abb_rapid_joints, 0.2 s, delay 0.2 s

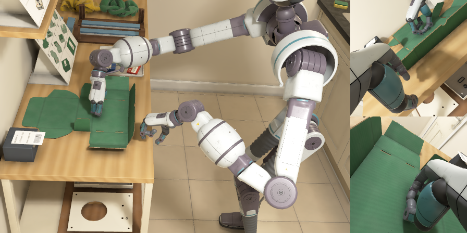R joints 78 21 -56 66 82 -68 -50, 828 -9 0, 1 2 -100, 18 98 2, 0, tips 24 50 131, 29 63 133, 9 56 79. L joints 32 45 -24 129 27 -70 30, 599 196 43, 15 -4 -99, -95 27 -16, 23, tips 22 -27 152, 23 -88 154, 9 -54 91. Torso joints 496. Base. Camera 722 1582 1246, -12 -78 -61, -99 7 11
T_ROB_R: MoveAbsJ [77.7,20.9,-56.3,65.8,82.0,-67.6,-50.1], vmax, fine, tool0;
T_ROB_R: g_MoveTo 0.0;
T_ROB_R: Set_thumb [23.8,49.7,131.4];
T_ROB_R: Set_index [28.8,63.0,132.9];
T_ROB_R: Set_middle [8.5,56.2,78.5];
T_ROB_L: MoveAbsJ [31.8,45.2,-24.1,129.5,27.0,-70.4,30.2], vmax, fine, tool0;
T_ROB_L: g_MoveTo 23.3;
T_ROB_L: Set_thumb [21.9,-27.4,152.5];
T_ROB_L: Set_index [22.9,-88.0,154.0];
T_ROB_L: Set_middle [8.8,-54.2,91.2];
Set_torso [495.8];
Set_base [0.0,0.0,0.0];

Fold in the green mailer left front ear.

T_ROB_R: MoveAbsJ [77.3,20.7,-56.9,65.1,81.3,-67.1,-50.7], vmax, fine, tool0;
T_ROB_R: Set_thumb [27.7,69.5,121.2];
T_ROB_R: Set_index [31.5,46.0,122.7];
T_ROB_R: Set_middle [8.6,56.2,78.4];
T_ROB_L: MoveAbsJ [36.6,41.5,-25.9,121.7,26.1,-66.0,27.5], vmax, fine, tool0;
T_ROB_L: g_MoveTo 30.7;
T_ROB_L: Set_thumb [21.9,-22.4,153.5];
T_ROB_L: Set_index [21.8,-93.0,155.0];
T_ROB_L: Set_middle [9.1,-54.2,92.8];
Set_torso [494.8];
Set_base [-0.1,0.0,0.0];
